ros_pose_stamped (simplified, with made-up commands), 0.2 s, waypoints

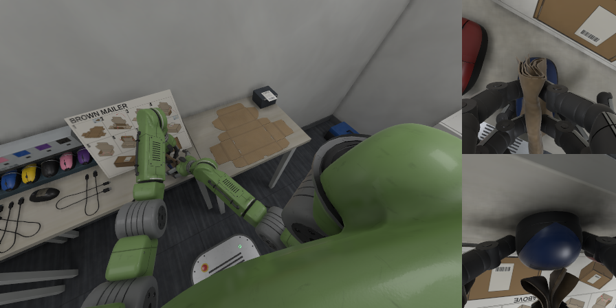R 572 19 811, 72 40 -57, -49 87 0, 50, tips 18 -25 144, 18 41 148, -18 94 135, -18 -71 146. L 588 32 858, 10 5 -99, 45 -89 0, 2, tips 19 1 147, 18 -16 146, -18 -12 147, -18 6 147. Base. Camera 96 -33 1490, 49 -26 -83, -46 -89 0
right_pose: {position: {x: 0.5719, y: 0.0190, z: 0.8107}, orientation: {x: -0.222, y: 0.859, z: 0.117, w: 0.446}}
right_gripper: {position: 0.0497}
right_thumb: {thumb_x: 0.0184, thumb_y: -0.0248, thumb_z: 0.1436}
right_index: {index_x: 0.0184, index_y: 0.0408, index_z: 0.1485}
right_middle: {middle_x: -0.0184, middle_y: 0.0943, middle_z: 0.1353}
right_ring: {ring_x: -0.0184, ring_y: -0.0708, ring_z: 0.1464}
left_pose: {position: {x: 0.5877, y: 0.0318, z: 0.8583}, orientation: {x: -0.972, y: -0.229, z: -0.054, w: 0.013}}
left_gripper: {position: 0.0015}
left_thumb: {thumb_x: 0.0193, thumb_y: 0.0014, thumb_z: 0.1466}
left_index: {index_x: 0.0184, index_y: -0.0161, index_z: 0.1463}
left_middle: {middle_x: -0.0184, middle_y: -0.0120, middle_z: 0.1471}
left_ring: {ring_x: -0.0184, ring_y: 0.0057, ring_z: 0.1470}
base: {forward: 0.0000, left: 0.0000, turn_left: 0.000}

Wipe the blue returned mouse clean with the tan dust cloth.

right_pose: {position: {x: 0.5724, y: 0.0194, z: 0.8100}, orientation: {x: -0.218, y: 0.861, z: 0.112, w: 0.446}}
right_gripper: {position: 0.0356}
right_thumb: {thumb_x: 0.0184, thumb_y: -0.0107, thumb_z: 0.1383}
right_index: {index_x: 0.0184, index_y: 0.0191, index_z: 0.1454}
right_middle: {middle_x: -0.0184, middle_y: 0.0944, middle_z: 0.1352}
right_ring: {ring_x: -0.0184, ring_y: -0.0711, ring_z: 0.1463}
left_pose: {position: {x: 0.5882, y: 0.0321, z: 0.8478}, orientation: {x: -0.972, y: -0.222, z: -0.074, w: 0.014}}
left_gripper: {position: 0.0000}
left_thumb: {thumb_x: 0.0184, thumb_y: -0.0220, thumb_z: 0.1320}
left_index: {index_x: 0.0184, index_y: 0.0169, index_z: 0.1288}
left_middle: {middle_x: -0.0184, middle_y: 0.0217, middle_z: 0.1273}
left_ring: {ring_x: -0.0184, ring_y: -0.0267, ring_z: 0.1250}
base: {forward: -0.0001, left: -0.0004, turn_left: 0.000}
